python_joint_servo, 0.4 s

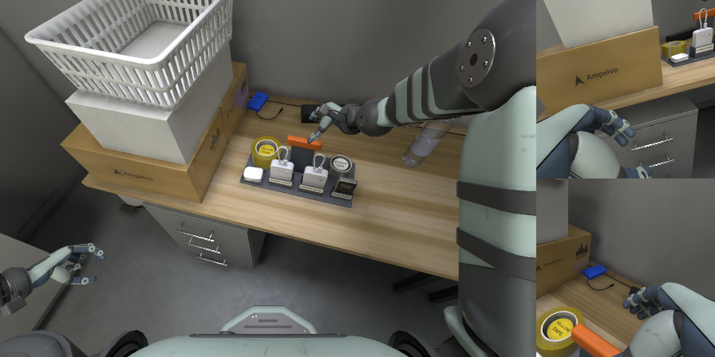R joints 137 -5 -8 104 -27 13 29, 591 -114 964, 10 54 -84, 98 -19 0, 71, tips 13 -2 104, 17 80 105, 3 84 105, -10 85 102. L joints 70 120 71 118 15 -27 -79, 268 401 837, 0 -57 -82, -100 2 -1, 35, tips 13 -16 104, 20 -63 105, 5 -63 105, -8 -34 55. Torso joints 701. Base. Head 0 56. Camera 124 2 1423, 56 0 -83, 0 -100 0
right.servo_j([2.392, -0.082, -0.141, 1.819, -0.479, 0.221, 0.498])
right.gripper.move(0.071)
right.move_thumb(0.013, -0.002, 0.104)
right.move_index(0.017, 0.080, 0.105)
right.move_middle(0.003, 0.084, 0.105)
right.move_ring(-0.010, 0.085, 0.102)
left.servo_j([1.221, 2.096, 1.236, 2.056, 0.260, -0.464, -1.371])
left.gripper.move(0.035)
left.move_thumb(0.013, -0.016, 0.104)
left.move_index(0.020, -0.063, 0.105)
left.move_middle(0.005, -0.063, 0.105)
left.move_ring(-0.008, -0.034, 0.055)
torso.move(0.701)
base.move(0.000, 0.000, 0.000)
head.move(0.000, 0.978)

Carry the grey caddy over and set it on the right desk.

right.servo_j([2.372, -0.070, -0.144, 1.795, -0.498, 0.205, 0.461])
right.gripper.move(0.042)
right.move_thumb(0.013, 0.011, 0.104)
right.move_index(0.018, 0.067, 0.105)
right.move_middle(0.003, 0.066, 0.105)
right.move_ring(-0.010, 0.066, 0.102)
left.servo_j([1.221, 2.095, 1.236, 2.055, 0.260, -0.465, -1.370])
left.move_index(0.020, -0.064, 0.105)
left.move_middle(0.005, -0.064, 0.105)
head.move(0.002, 0.976)
